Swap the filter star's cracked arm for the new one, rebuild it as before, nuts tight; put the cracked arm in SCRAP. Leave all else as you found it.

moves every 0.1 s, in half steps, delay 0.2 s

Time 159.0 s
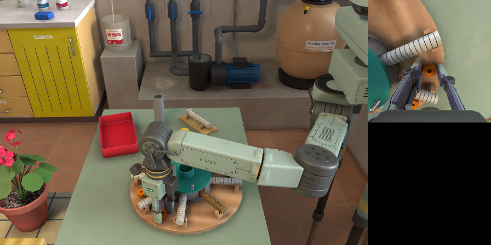C534 R481683415500600500451500413034e569634399

hold
R500490500
R500472500
R499456502
R499444502
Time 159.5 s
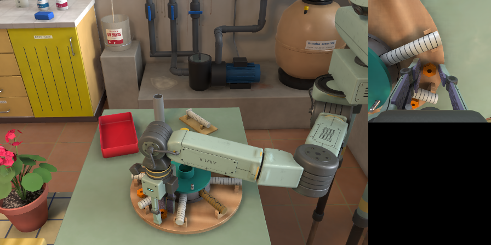C534 R481682415500600500451500413037e569634399

R500438500
R500436500
R510446517500502500532
R527462547500504500500
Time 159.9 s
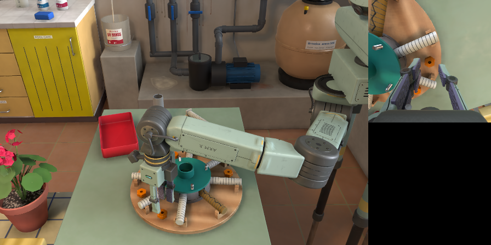C534 R481671415500600500451500413037e568628401

R540480571500508500500
R547492584500510500500
R547500586500510500500
R546502581501508498500
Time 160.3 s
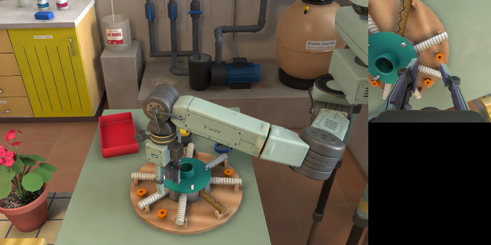C534 R486662424500600500448500415048e571623401

R539502569501508498500
R528500549502506499500
R515502529
R505502512
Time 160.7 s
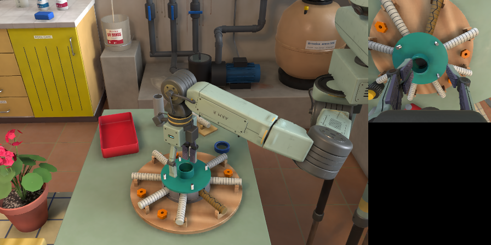C534 R495662441499600499442499418069e573622400

hold
R500500500
hold
R500510500
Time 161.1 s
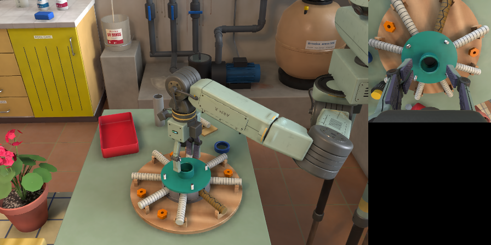C534 R497662445500600500442500419069e573622400

R500528500
R500540500
R500538500
R500528500
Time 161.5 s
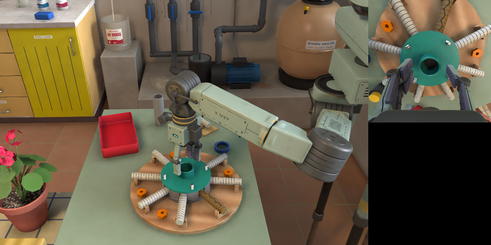C534 R497666445500600500442500419069e573623400

R500514500
hold
hold
R500500500500502500471
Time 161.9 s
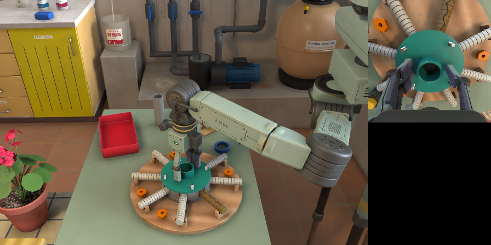C534 R497671445500600500442500419069e573626399

hold
hold
hold
hold
hold
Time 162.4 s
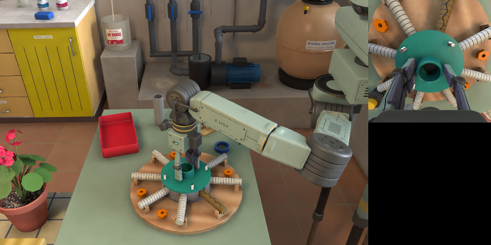C534 R497671445500600500441500419054e573626399

hold
hold
R500500500500498500490
hold
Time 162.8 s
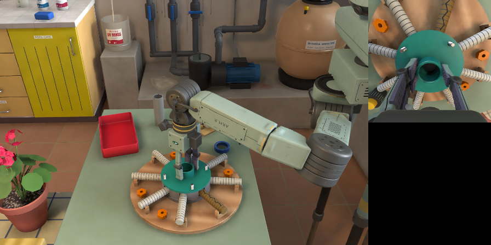C534 R497671445500600500441500419048e573626399

hold
hold
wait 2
R500484500
R500468500
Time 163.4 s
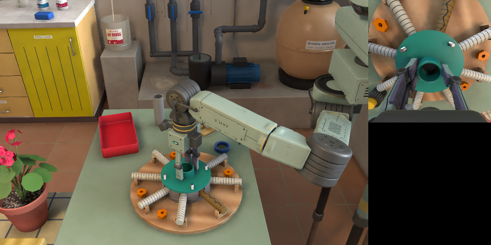C534 R497671445500600500441500419048e573626399

R500460500
R499460496
R498464477
R496470453
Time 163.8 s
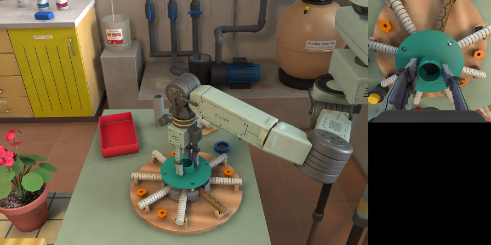C534 R497666445500600500442500419048e573624400

R494486426e525490492
R491500404e534486491
R490506393
R490506392
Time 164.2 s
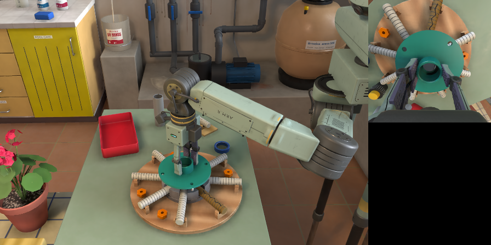C534 R497660435500600500441500419048e576621399

R492508392
R490510392
R490518392
R491526398
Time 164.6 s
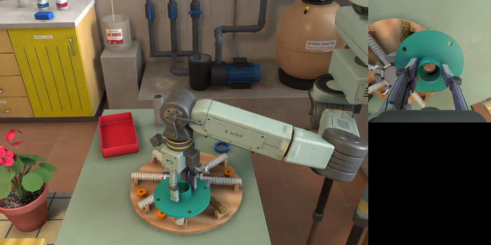C534 R494661412500600501441501419048e581622397

R490532400
R491542406
R491560427
R493574450
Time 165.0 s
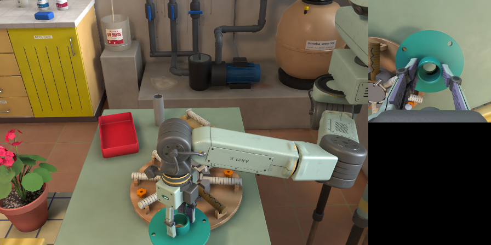C534 R493666388500600501442501419048e580626396

R497564474
R498548491
R500532500
R499524502
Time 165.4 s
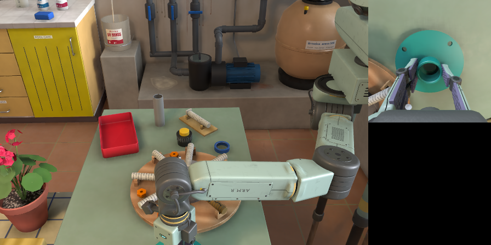C534 R491680376500600501442501419048e579633395

hold
R500502500
hold
hold
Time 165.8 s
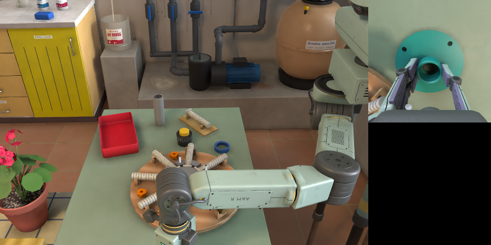C534 R491686376500600500442500419048e579635394

R500500500500500500515
hold
hold
hold
hold
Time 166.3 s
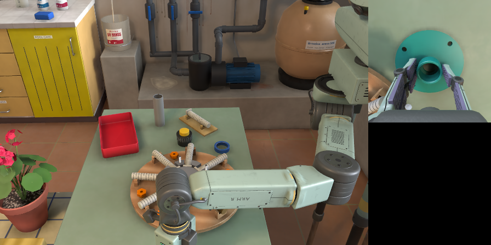C534 R491686376500600500442500419057e579636394

hold
R500490500
R500472500
R502454507500502500475
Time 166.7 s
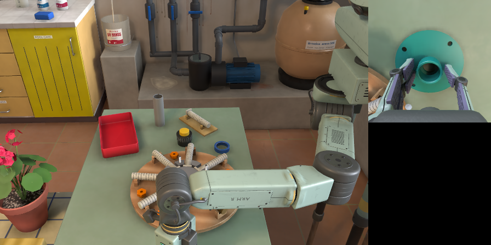C534 R491685376500600500442500419063e579636394

R509446521500504500500
R521448543499508502500
R535458570501512502500
R543468586504514501500
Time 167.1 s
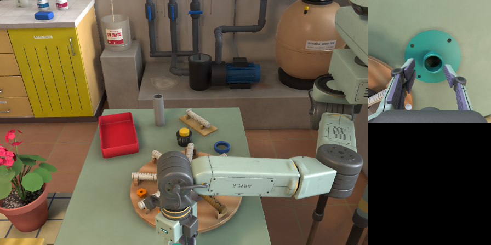C534 R493675380500600500440500420057e580631395

R546474596504516501500
R547478594504516501500
R546476596504516501500
R545480593506516502500
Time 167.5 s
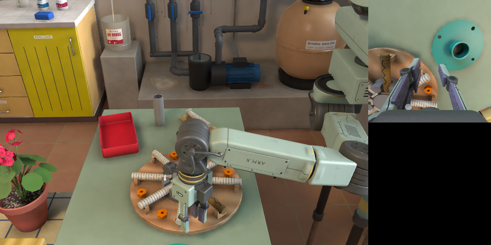C534 R502668398498600501431499427038e590627393

R543488591506516502500
R538494575504512501500
R525498553502508501500
R514502531
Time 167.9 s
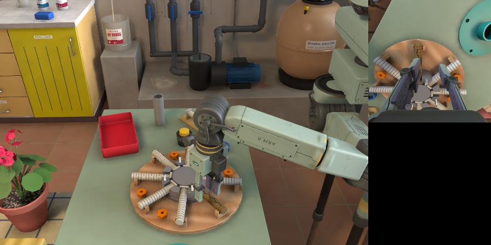C534 R512665418496600503423499436038e598626392

R505502514502502499500
R501500502
hold
hold
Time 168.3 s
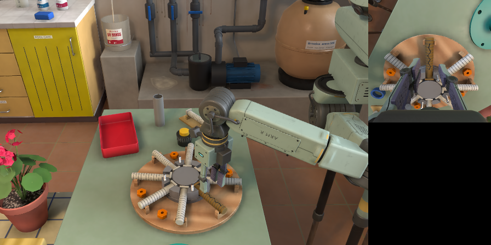C534 R514665424496600504422500438038e599625391

R500520500
R499540502
R500550500
R500552500
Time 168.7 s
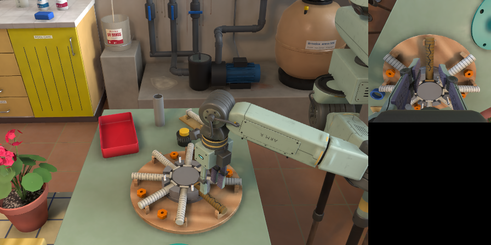C534 R514667424496600505422500438038e599626391

R500546500
R500538500
R500520500
hold
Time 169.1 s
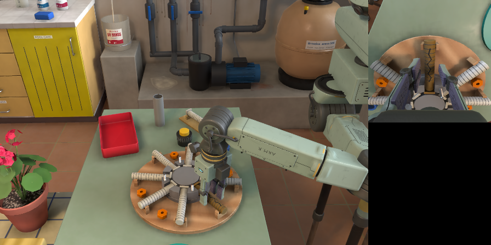C534 R514678424497600505422500438038e600632390

hold
R501500498500500500476
hold
R500500500
hold
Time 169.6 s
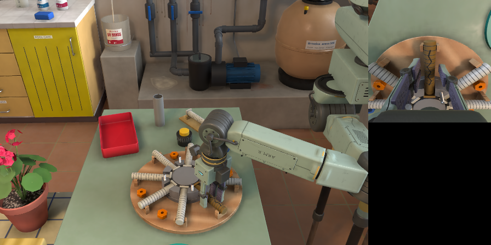C534 R514680424496600505422500438036e600633390

hold
hold
hold
R500500500500500500493
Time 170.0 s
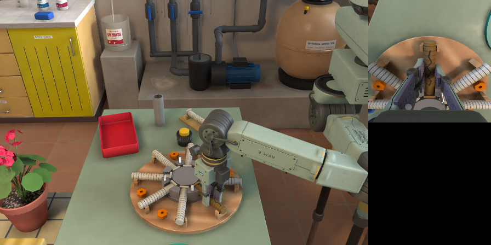C534 R514680424496600505422500438020e600633390

R500500500500500500504
hold
hold
hold
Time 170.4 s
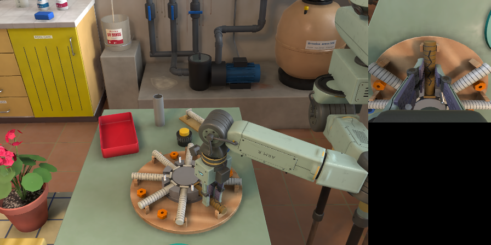C534 R514680424496600505422500438020e600633390

hold
R500484500
R500468500
R500462500
R500462500
R500460500
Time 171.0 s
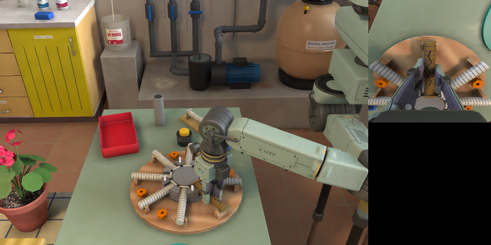C534 R514676424496600505422500438020e600631390

R500460500
R498460501
R494462507
R476470527499502502500
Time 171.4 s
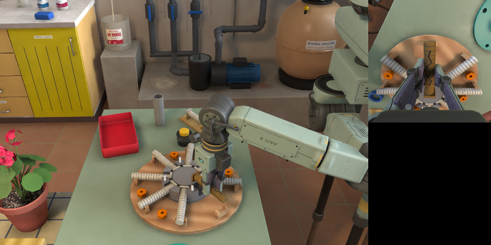C534 R514668424496600505422500438020e599627391

R455478552499504502500
R440492568499506502500
R431500576499506502500
R431504578499506502500
